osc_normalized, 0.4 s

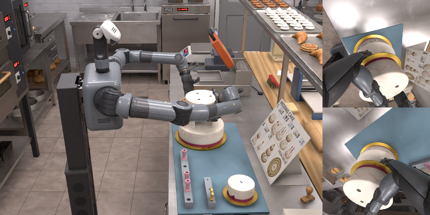R 616 135 263, -30 95 -13, 0 -13 -99, 96, tips 17 -37 106, 32 130 106, 6 131 108, -21 131 104. L 567 288 263, 33 -94 -12, 8 -10 99, 96, tips 17 37 106, 32 -130 106, 6 -131 107, -20 -130 104. Base. Camera 148 -1612 1138, 10 89 -45, 99 -12 -2

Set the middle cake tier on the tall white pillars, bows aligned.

[0.010, -0.017, -0.092, 0.000, 0.000, 0.000, -1.00, 0.000, 0.000, 0.000, -0.006, -0.006, -0.001, 0.000, 0.000, 0.000, 0.000, 0.000, 0.000, -0.004, 0.017, -0.089, 0.000, 0.000, 0.000, -1.00, 0.000, 0.000, 0.000, 0.000, 0.000, 0.000, 0.000, 0.000, 0.000, 0.000, 0.000, 0.000, 0.000, 0.000, 0.000]
